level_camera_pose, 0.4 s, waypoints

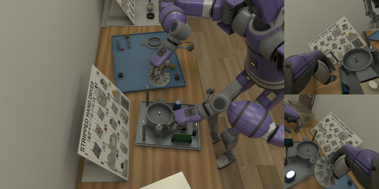R 69 842 800, -1 100 -1, -85 -1 -53, 8, tips 15 35 124, 24 59 125, 6 59 125, -10 42 56. L 126 894 552, -26 97 -3, 96 26 11, 12, tips 15 -33 124, 23 -60 125, 6 -60 126, -10 -40 66. Base. Camera 1027, -1 78 63, 100 1 0
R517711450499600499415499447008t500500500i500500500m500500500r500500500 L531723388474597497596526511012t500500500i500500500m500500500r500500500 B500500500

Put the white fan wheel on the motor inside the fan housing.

R518707422499600499417498444000t501514495i498493498m500493497r500499500 L531723388474597498596526511012i500500501m500501499
